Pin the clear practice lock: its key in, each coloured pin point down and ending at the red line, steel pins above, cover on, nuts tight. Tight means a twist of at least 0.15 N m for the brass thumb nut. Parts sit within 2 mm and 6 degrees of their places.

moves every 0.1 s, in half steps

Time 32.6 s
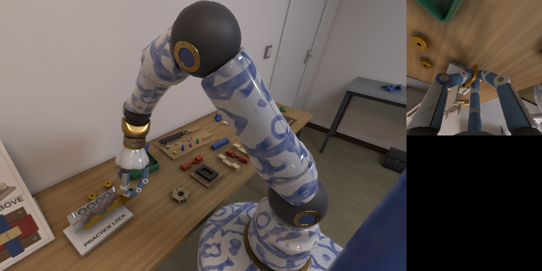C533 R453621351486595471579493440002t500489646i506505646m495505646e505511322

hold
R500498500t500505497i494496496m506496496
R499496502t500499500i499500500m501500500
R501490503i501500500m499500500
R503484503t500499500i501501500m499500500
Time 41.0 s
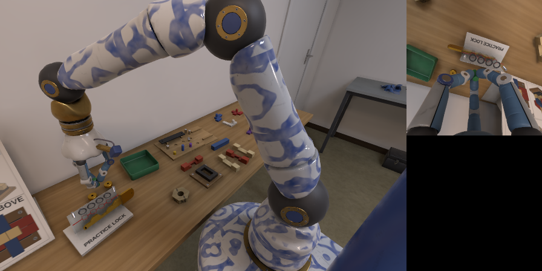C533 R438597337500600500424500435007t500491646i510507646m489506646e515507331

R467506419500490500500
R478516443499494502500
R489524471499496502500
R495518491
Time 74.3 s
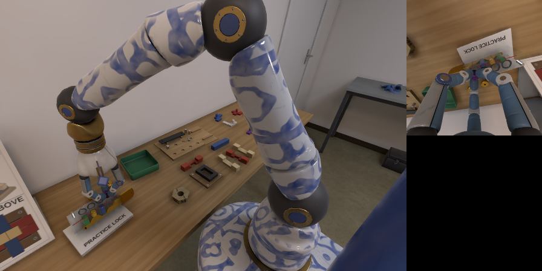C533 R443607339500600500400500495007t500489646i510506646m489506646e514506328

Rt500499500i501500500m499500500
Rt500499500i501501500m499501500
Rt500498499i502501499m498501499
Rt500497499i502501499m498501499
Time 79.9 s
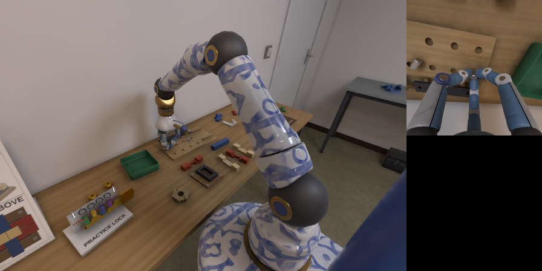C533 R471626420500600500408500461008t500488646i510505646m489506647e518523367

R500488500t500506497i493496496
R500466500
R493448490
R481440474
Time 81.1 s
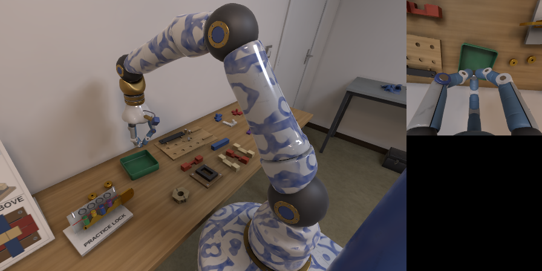C533 R452601388499600500408500461008t500488646i510505646m489506646e517511347

R465480409i493497497
R468482408
R469484406
R473486406501500498500
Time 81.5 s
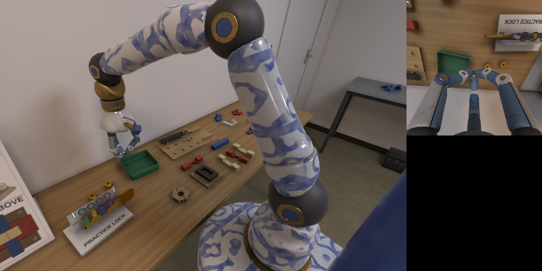C533 R445597367499600500408499461008t500488646i510505646m489506647e516508338

R478490406
R481496403
R487502404
R490504407
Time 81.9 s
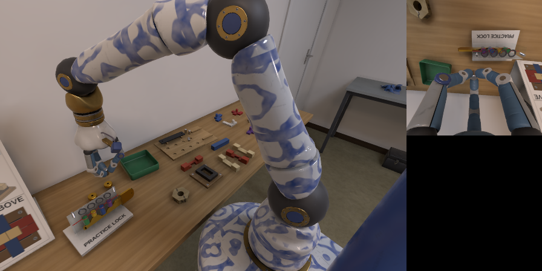C533 R441596346500600501408501462008t500488646i510505646m489506647e516506330

R493510426
R496522456
R499524482
R499512493i493498496m508493495
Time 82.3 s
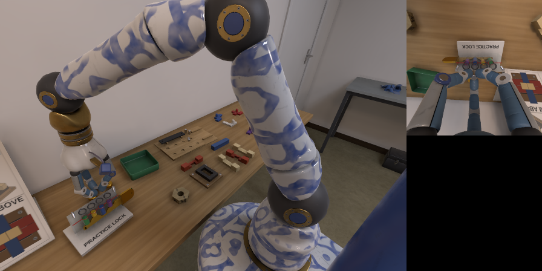C533 R440600334500600500408500462008t500488646i510505646m489506647e514506327

hold
hold
R501498503
hold
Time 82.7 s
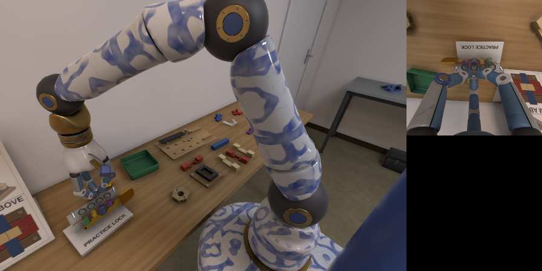C533 R440600334500600500408500462007t500488646i509506646m489506647e514506327

hold
hold
hold
R502498501
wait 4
Ri494497497m509494494
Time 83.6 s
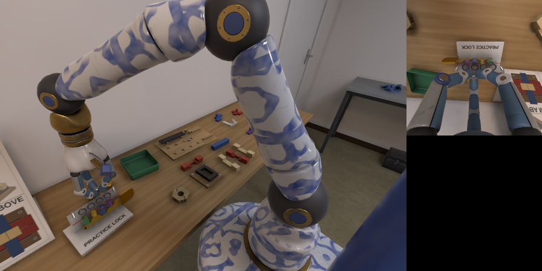C533 R440600334500600500408500462007t500488646i509506646m489506647e515506327

R498500499
hold
hold
hold
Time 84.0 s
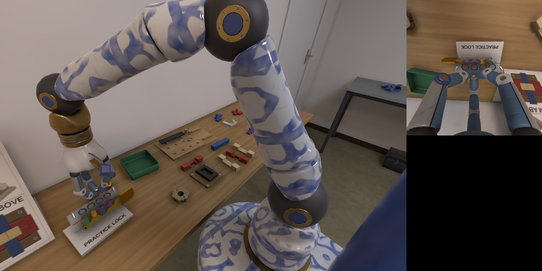C533 R440600334500600500408500462007t500488646i510505646m489506646e514506327

R500512500
R501522498
R501524498
R500520500
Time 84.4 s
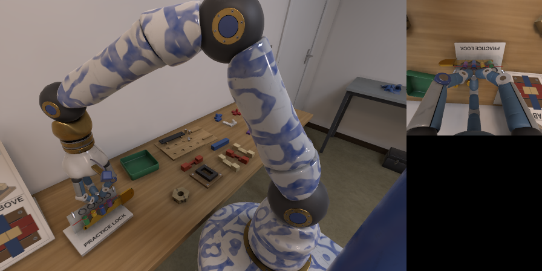C533 R440605334500600500408500462007t500488646i510505646m489506646e513507328

R500518500
R500516500
hold
R500502500
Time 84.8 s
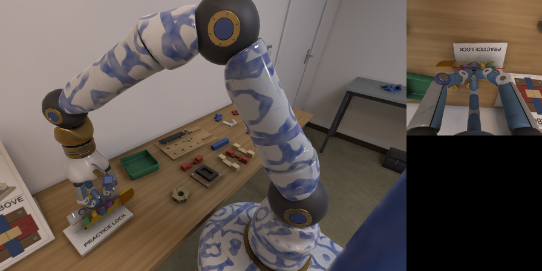C533 R440607334500600500408500462007t500488646i510505646m489506646e512508328

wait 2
Rt500503499i497499499m505497498
Rt500501500i499500500m501500500
Rt500499500i501500500m499500500
Rt500498500i501501500m499501500
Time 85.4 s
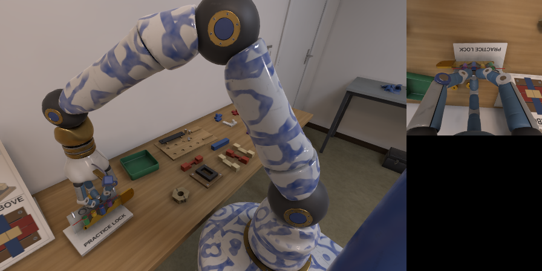C533 R440607334500600500408500462010t500487647i511506646m488506647e512508328

Rt500498499i502501499m498501499
Rt500497499i502502499m498501499
Rt500496500i505503500m496502500
Rt500496501
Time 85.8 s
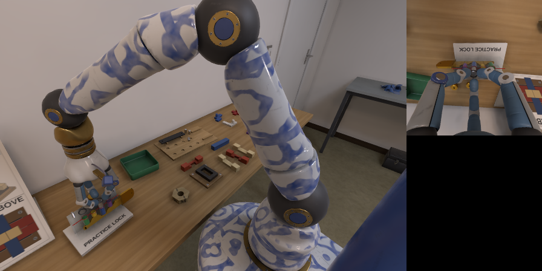C533 R440607334500600500408500462016t500483646i513508645m486508646e512508328

Rm497502501
Ri502501501
R500488500t500499500
R500466500
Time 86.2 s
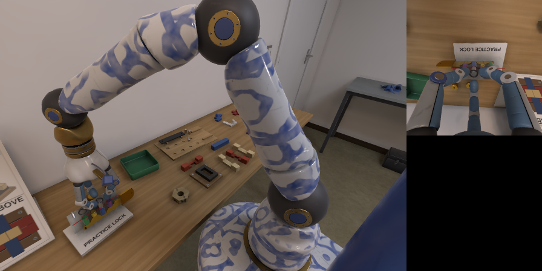C533 R440606334500600500408500462022t500481647i517510646m483509647e512507328

R506452516500498500500
R517450545500496500500
R527458570498494499500
R534466584498494499500
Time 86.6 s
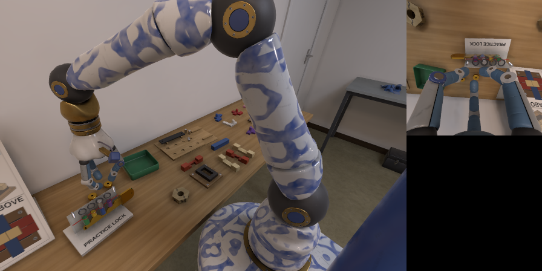C533 R443596343500600500409500459023t500481647i517510647m483509647e518505330

R538472590500492500500
R538476593500492500500
R538482593500492500500
R538488595500492500500
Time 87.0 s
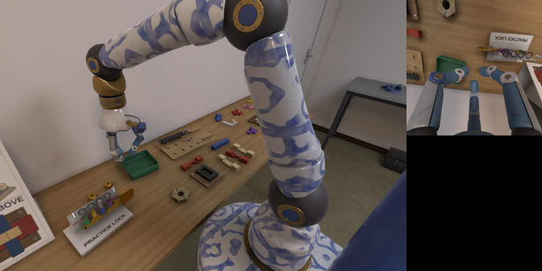C533 R451591363500600499411499453023t500481647i517510647m483509647e523503335

R538496595501492498500
R538502595503492499500
R538506595502492501500
R539506596500492500500
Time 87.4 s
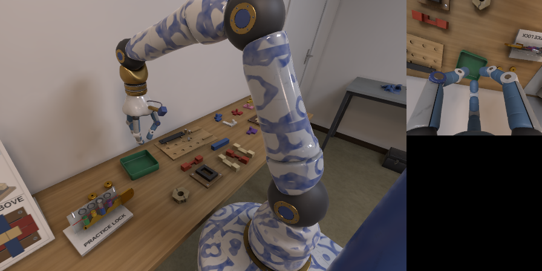C533 R460591385500600500415500448023t500481647i517510647m483509647e524505342

R539510596500494500500e495516535
R536512594502494501500
R537514592502492501500
R538516593500492500500
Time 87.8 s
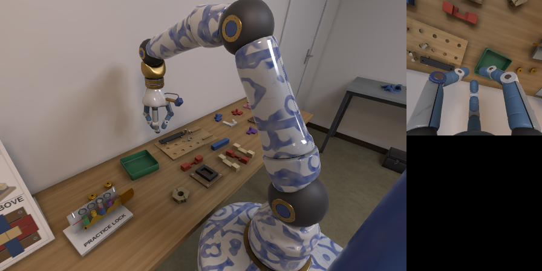C533 R468593406500600500418499443023t500481647i517510647m483509647e524509351

R538518593500492500500
R537522592502492501500
R537528592503492499500
R536536589503494499500
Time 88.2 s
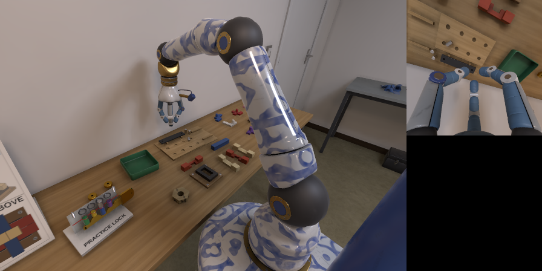C533 R476598426500600499421500438023t500481647i517510647m483509647e523518364

R534542589502494501500
R535544587502492501500
R536544585502492501500
R533544581502494501500
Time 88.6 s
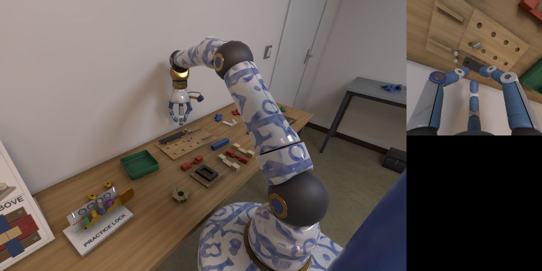C533 R484608446500600499425500434023t500481647i517510647m483509647e524531377

R525544565502496501500
R514542537
R507530514
R501512503
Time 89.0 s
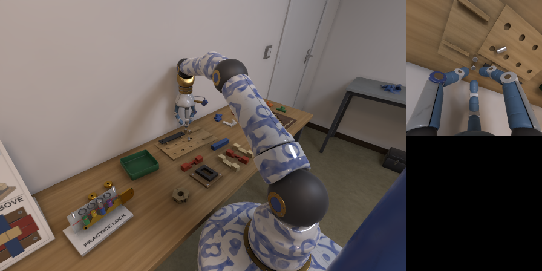C533 R488617455500600500426500432023t500481647i517510647m483509647e524541384

hold
R498498499500498500500
hold
hold
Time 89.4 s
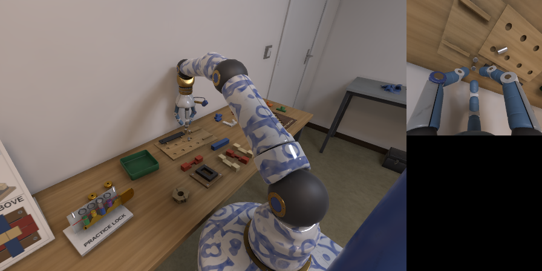C533 R488617455500600500427500432023t500481647i517510647m483509647e524541384

hold
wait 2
R500512500
R502524501
R501530503
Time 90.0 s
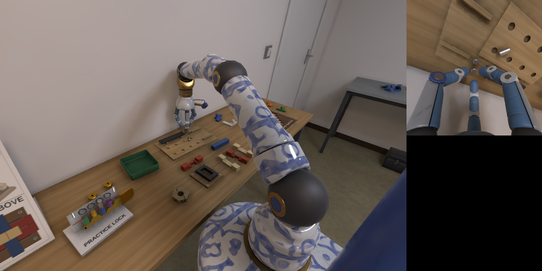C533 R488620456500600500427500432023t500481647i517510647m483509647e524542385

R502530501
R500526500
R500518500
R500510500
